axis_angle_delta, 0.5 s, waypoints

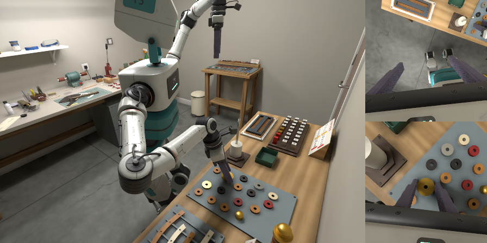R 423 -243 21, 37 5 -93, 15 -99 0, 49. L 337 160 439, 0 0 -100, 0 -100 0, 128. Base. Camera 389 -832 604, -22 85 -49, 97 22 -5

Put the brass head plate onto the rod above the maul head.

right position: 0.2 1.3 8.0; rotation: 0.00 0.00 1.00 10.9; gripper: 3.9
left position: 0.0 0.0 0.0
base: 0.0 0.0 0.0
